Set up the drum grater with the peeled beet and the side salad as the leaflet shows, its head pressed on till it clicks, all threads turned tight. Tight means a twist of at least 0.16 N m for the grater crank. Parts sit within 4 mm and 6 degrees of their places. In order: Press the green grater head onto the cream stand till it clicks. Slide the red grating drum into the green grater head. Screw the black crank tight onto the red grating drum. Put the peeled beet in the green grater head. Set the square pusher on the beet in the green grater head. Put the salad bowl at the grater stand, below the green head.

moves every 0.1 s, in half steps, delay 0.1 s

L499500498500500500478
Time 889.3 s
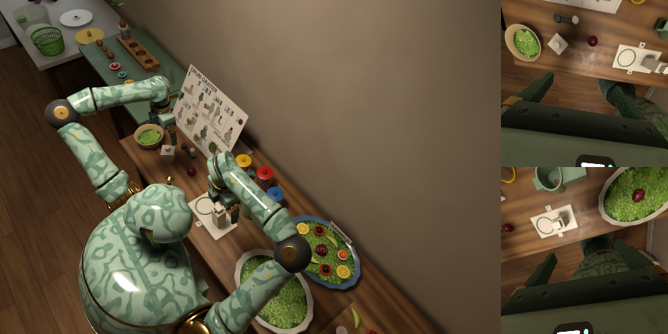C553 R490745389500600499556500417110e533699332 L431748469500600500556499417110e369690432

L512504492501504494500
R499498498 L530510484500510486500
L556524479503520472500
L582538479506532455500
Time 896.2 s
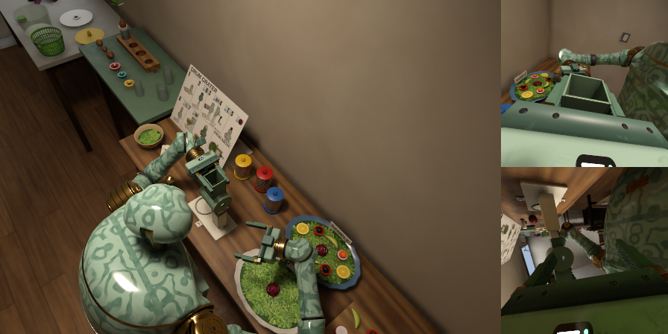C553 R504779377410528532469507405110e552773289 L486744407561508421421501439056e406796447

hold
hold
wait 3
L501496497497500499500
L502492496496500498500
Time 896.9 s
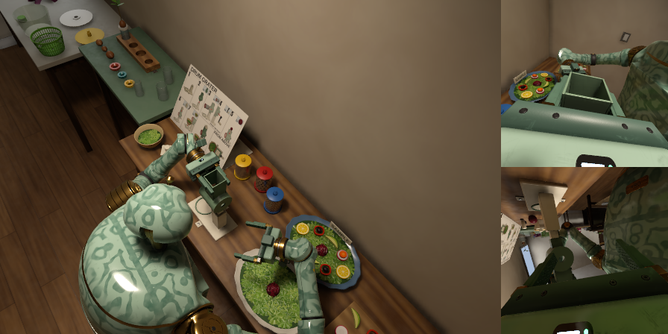C553 R504778377410528532469507405110e552773289 L486745407561508421421501439056e407796446

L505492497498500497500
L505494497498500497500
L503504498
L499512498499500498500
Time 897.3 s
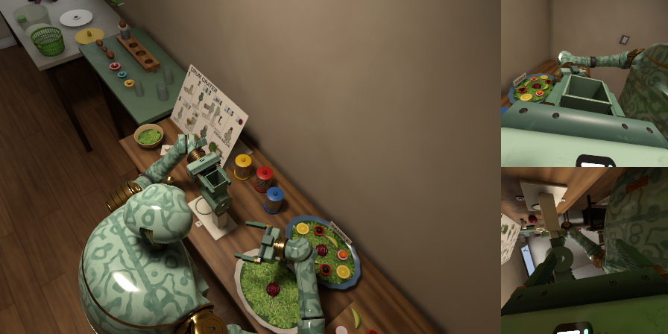C553 R504778377410528532469507405110e552773289 L487744406561506421421501439056e408797446

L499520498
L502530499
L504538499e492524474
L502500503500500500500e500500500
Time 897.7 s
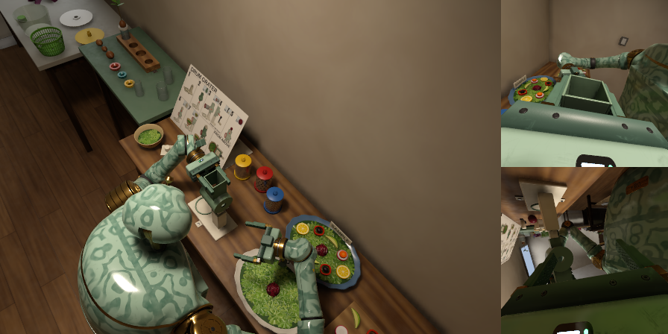C553 R503778377410529532469507405110e552773289 L486744406562504421421502438056e408798444

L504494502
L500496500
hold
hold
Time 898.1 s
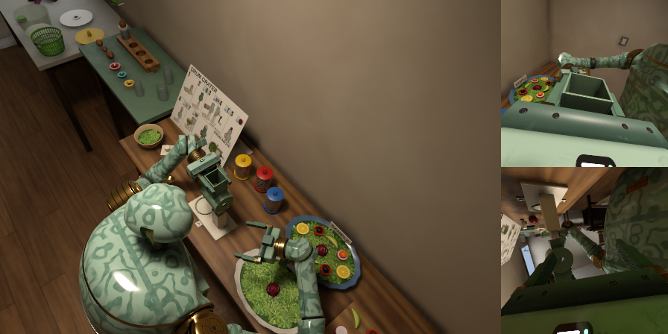C553 R504779377410528532469507405110e552773289 L487744407561504421421502439056e408799444

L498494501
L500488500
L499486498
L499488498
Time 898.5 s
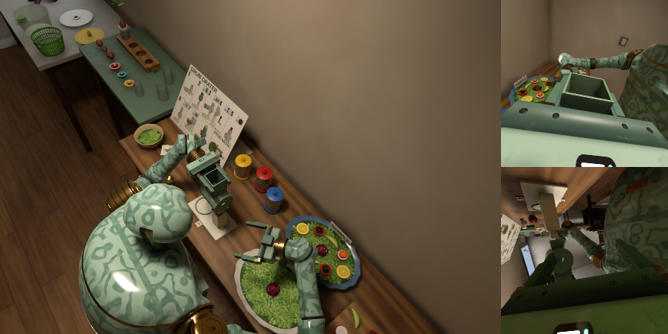C553 R504778377410528532469507405110e552773289 L487743407562504421421502439056e408798445

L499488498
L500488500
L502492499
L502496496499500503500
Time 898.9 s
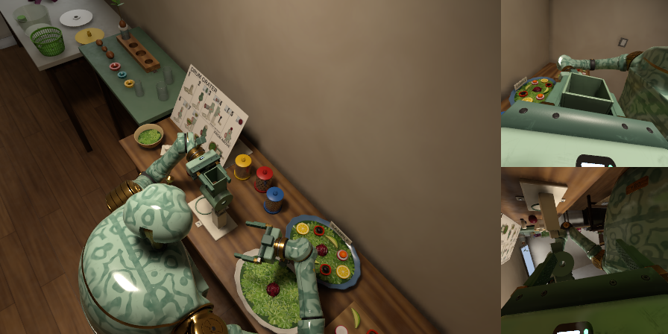C553 R504778377410528532469507405110e552773289 L487741407562504421421502439056e409796447

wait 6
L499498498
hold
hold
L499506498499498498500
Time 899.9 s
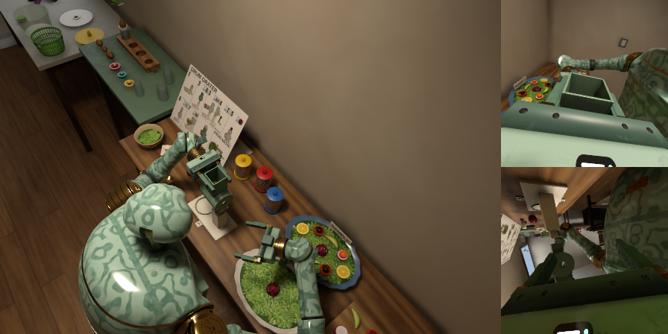C553 R504778377410528532469507405110e552773289 L487740406561504421421501439056e409795447

L501514497496498498500
L502516496
L501518497497500499500
L500520500
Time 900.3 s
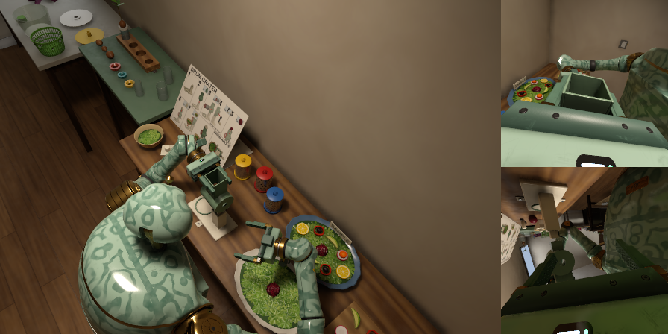C553 R504778377410528532469507405110e552773289 L487743406562502422422501438056e408798444

L499518498
L499518498
L497520499
L497522499
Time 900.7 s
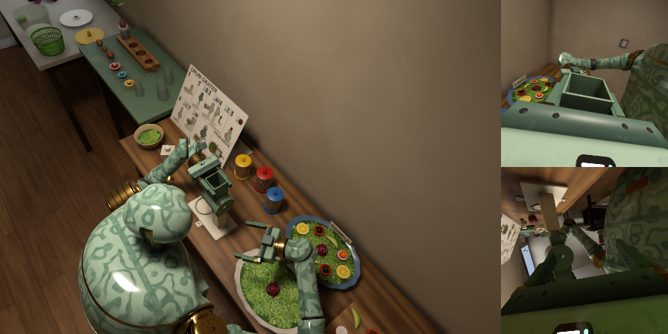C553 R504778377410528532469507405110e552773289 L488747406562501422422501438056e407801441

L498522501
L500524500
L500524500e494512484
L500518500
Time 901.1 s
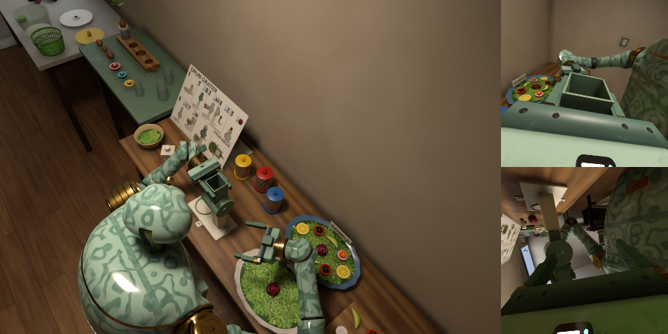C553 R504778377410528532469507405110e552773289 L487750406562501422422502438056e405803438

hold
hold
L501508502
L501500502
